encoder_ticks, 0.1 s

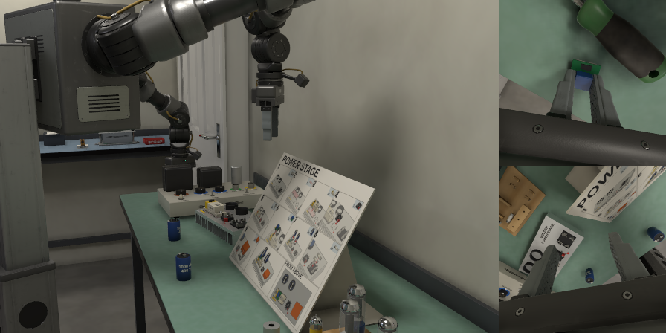R joints 118 39 -116 126 -72 13 48, 440 -267 313, 0 0 -100, -82 -58 0, 60. L joints 78 28 -131 45 -47 22 -147, 613 434 23, 0 0 -100, -100 -6 0, 19. Torso joints 891. Base. Camera -441 -1248 490, 63 76 -19, 77 -64 -1
3393,2497,728,3478,1234,2197,2596,60,2940,2363,558,2555,1513,2302,378,19,891,0,0,2048

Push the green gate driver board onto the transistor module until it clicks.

3394,2497,729,3479,1234,2197,2598,60,2981,2388,566,2617,1488,2281,385,0,891,0,0,2048
